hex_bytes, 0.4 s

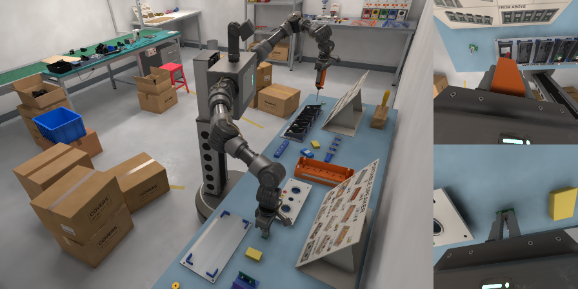R 141 912 679, 0 100 0, -55 0 -83, 12. L 622 687 1650, 0 100 0, -75 0 -66, 42. Base. Camera 931, -3 57 82, 100 6 0

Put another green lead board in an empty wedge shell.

7F57EE57C80080180FFFF800800800800800800B5E800800800
